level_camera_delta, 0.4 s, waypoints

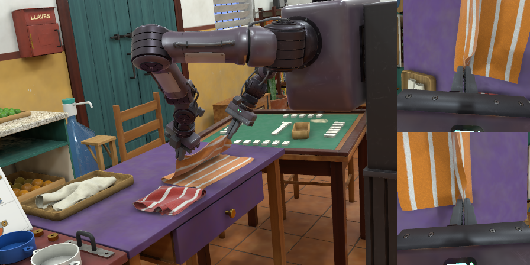R 68 452 1739, -56 83 3, -70 -50 51, 3. L -110 442 1494, -20 82 53, 70 50 -51, 2. Base. Camera 1341, -3 24 97, 99 11 0

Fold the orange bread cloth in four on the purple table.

R524526483508500511499 L527531480508500511498 B501500500
